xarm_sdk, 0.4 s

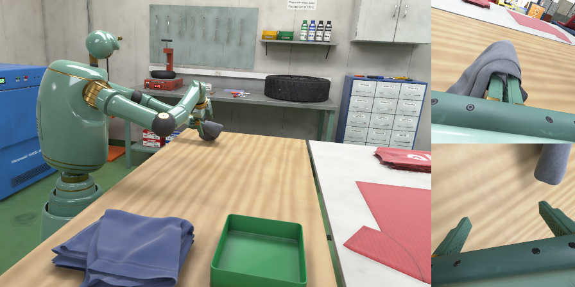R 582 -239 160, 40 33 -86, 65 56 52, 110. L 691 -46 99, 57 -79 -21, -80 -60 9, 4. Base. Camera -97 -1660 525, 44 85 -28, 89 -45 5
right.set_servo_cartesian([582.3, -239.3, 159.7, 149.0, 0.7, 130.4])
right.set_gripper_position(850)
left.set_servo_cartesian([690.7, -45.9, 98.8, 156.6, -77.1, -30.1])
left.set_gripper_position(32)
base.move(0.0, 0.0, 0.0)

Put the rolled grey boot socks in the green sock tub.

right.set_servo_cartesian([582.2, -239.2, 159.8, 149.0, 0.7, 130.4])
left.set_servo_cartesian([690.8, -44.6, 99.4, 224.1, -73.5, -99.2])
left.set_gripper_position(1)
base.move(-0.1, -0.1, 0.0)
